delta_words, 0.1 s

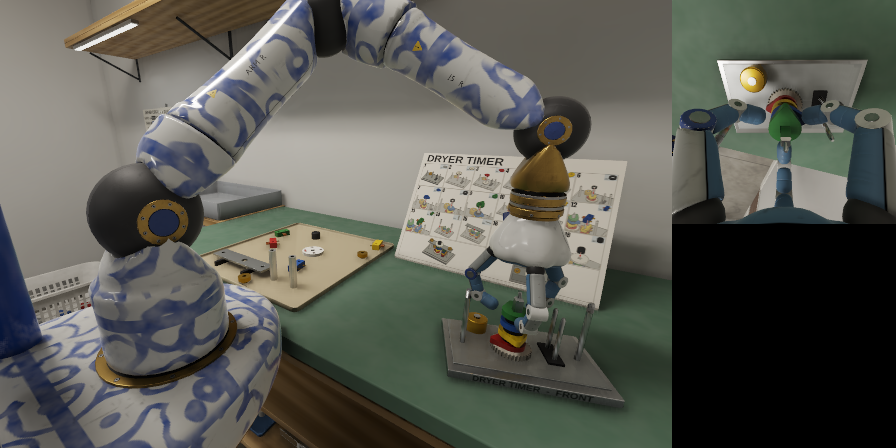R 252 249 379, 1 100 2, 71 0 -70, 44, tips 0 -30 133, 26 15 132, -26 15 133. Base. Camera 320, 0 29 96, 100 0 0

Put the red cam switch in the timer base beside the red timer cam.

R up 4 close 1t500500500i499500500m500500500 B500500500
